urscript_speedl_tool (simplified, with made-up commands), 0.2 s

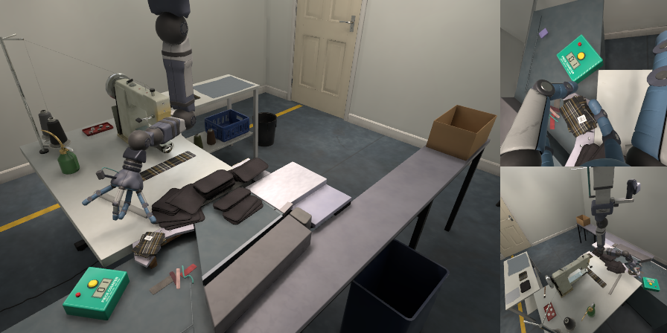R -429 720 834, -24 77 -60, -4 61 79, 30, tips 0 -23 147, 114 0 129, 0 23 147, -112 0 132. Base. Camera 1621, 0 54 84, 100 1 0

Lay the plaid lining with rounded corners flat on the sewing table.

speedl(in_tool([0.000, 0.000, 0.000, 0.00, 0.00, 0.00]), a=5)
rq_move(204)
set_thumb([0.000, 0.000, 0.000])
set_index([0.000, 0.000, 0.000])
set_middle([0.000, 0.000, 0.000])
set_ring([0.000, 0.000, 0.000])
set_base([-0.038, 0.027, -0.01])
